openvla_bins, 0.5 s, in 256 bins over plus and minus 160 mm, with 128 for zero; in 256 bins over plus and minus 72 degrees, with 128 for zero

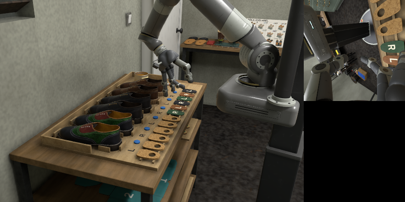R 155 -88 1357, 61 79 -5, -48 43 77, 37, tips 0 -31 176, 30 125 157, 0 29 178, -30 125 157. Base. Camera 641, 2 -92 -39

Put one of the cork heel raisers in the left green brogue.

73 143 84 91 66 130 63 128 128 128 128 128 128 128 128 128 128 128 128 128 128 128
